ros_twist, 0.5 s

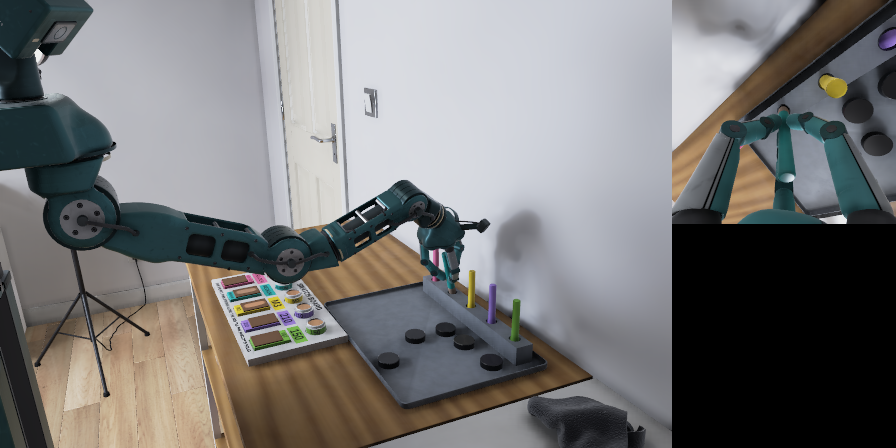R 777 70 92, 27 11 -96, -89 -35 -29, 9, tips 0 -12 152, 11 6 152, -12 7 152. Base. Camera 170 -941 618, 31 89 -32, 94 -34 -6

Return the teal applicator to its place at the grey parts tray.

twist: {linear: {x: 0.024, y: 0.011, z: -0.026}, angular: {x: 0.00, y: 0.00, z: 0.00}}
gripper: {position: 0.000}
thumb: {thumb_x: 0.000, thumb_y: 0.000, thumb_z: 0.000}
index: {index_x: 0.000, index_y: 0.000, index_z: 0.000}
middle: {middle_x: -0.001, middle_y: 0.000, middle_z: 0.002}
cmd_vel: {linear: {x: 0.000, y: 0.000}, angular: {z: 0.000}}
